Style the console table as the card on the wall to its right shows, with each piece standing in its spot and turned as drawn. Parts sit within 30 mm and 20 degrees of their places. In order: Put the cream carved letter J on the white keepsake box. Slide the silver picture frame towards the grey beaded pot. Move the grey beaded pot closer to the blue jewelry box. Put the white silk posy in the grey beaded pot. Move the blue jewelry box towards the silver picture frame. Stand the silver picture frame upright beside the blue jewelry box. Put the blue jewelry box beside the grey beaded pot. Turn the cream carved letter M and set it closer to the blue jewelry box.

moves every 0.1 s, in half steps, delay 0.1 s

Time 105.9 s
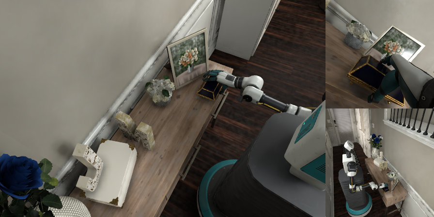C558 R553743434453584527428445542096t515485621i521601626m504608624r487609620l472606601e652713358

Rt499501500i500505499m500488500r500487500l501495503
Rt500497499m500488500r500489500l500498501
Rm500492500r500489500
Rt500523504i500489501m500499500r500499500l500495502
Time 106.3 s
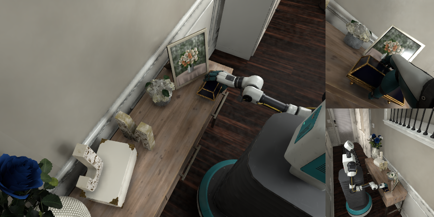C558 R553743434453584527428445542093t516489623i521599625m504596625r487596622l472598606e652713358

Rt501543504i500479502m500498500r500499500
R501498498t501555500i500474501m500493500r500497500
Rt500545499m500487500r501493501
Rt499540498i499475500m500485499r501491501
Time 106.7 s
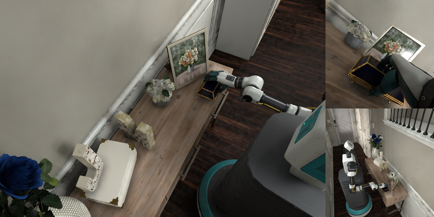C558 R553743434453584527427445542085t517496625i521596626m504597625r487597621l473593607e653713358

hold
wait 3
R501492498
hold
hold
